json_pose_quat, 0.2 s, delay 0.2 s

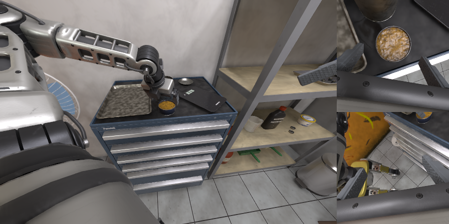R 370 -28 282, -27 70 -66, 96 21 -18, 110. L 416 341 82, 44 13 -89, 30 -95 1, 110. Camera 106 55 354, 59 50 -63, 64 -77 0
{"right": {"position": [0.370, -0.028, 0.282], "rotation": [0.364, -0.600, -0.687, -0.189], "gripper": 0.110}, "left": {"position": [0.416, 0.341, 0.082], "rotation": [0.033, -0.960, -0.148, -0.235], "gripper": 0.110}}

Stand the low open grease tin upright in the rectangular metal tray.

{"left": {"position": [0.420, 0.341, 0.071], "rotation": [0.037, -0.960, -0.150, -0.233]}}
